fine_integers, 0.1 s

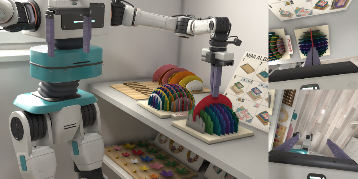R 329 -200 326, 0 0 -100, 0 -100 0, 128. L 542 323 149, 1 0 -100, 97 -22 1, 1. Base. Camera 1501 -1053 573, -69 68 -25, 69 72 4
32913,-20004,32562,-31409,1,-2,12800,54182,32315,14919,24563,19541,178,141,0,0,0

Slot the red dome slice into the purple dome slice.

32909,-20003,32565,-31410,2,-2,12800,54184,32315,14419,24571,19543,165,22,19,-1,-2
